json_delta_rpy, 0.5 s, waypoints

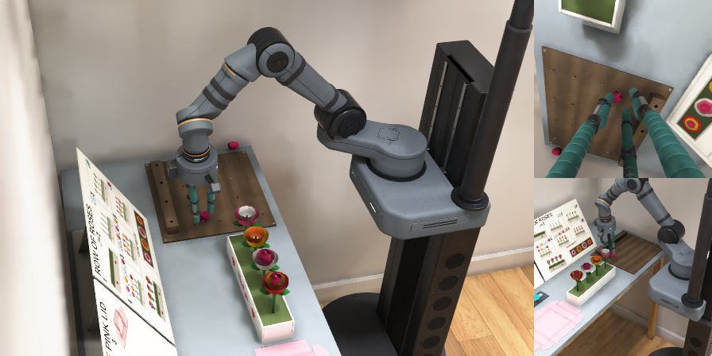R 551 -76 53, -5 -10 -99, 50 86 -11, 37. Base. Camera 821 1331 1332, -23 -74 -63, -96 27 5

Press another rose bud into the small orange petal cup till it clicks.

{"arm": {"position": {"x": -3.1, "y": -0.2, "z": -31.8}, "rotation": {"roll": 0.0, "pitch": 0.1, "yaw": -7.5}}, "base": {"forward": 0.0, "left": 0.1, "turn_left": 0.0}}
